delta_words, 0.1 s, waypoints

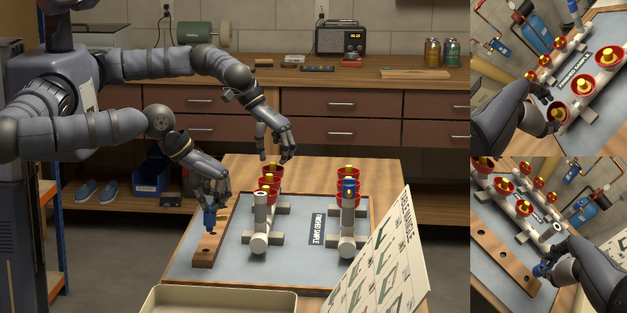R -60 603 1578, 1 100 0, 99 -1 11, 3, tips 15 38 124, 24 55 125, 6 55 125, -9 40 61, -21 39 55. L 90 596 1895, 0 100 0, -91 0 42, 40, tips 15 -19 125, 24 -74 126, 6 -74 126, -10 -40 66, -21 -39 59. Camera 1600, 0 30 95, 100 1 0

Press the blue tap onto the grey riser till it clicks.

R right 4 up 5 away 2 cw 9 close 3t502518493i498490496m499490495r499500497l500500498 L right 0 tipaway 0t500500500i500501500m500500500r500500500l501500500
